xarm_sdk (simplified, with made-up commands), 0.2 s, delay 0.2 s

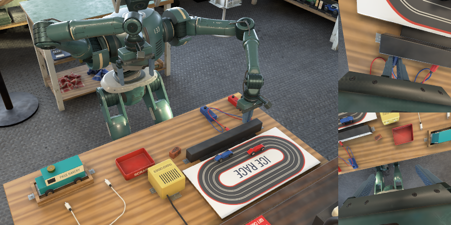R 379 -171 1162, 0 0 -100, 0 -100 0, 110. L 522 287 859, -1 0 -100, 0 -100 0, 12. Base. Camera 1328 -615 1842, -66 41 -63, 52 85 0
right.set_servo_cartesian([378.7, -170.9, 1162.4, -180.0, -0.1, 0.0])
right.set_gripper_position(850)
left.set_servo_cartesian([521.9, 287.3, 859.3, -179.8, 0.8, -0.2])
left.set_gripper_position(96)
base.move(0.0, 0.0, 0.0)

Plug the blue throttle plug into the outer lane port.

right.set_servo_cartesian([379.9, -170.7, 1161.8, -180.0, 0.0, 0.0])
left.set_servo_cartesian([532.5, 286.7, 859.3, -179.8, 0.1, -0.2])
left.set_gripper_position(4)
base.move(0.1, 0.0, 0.0)
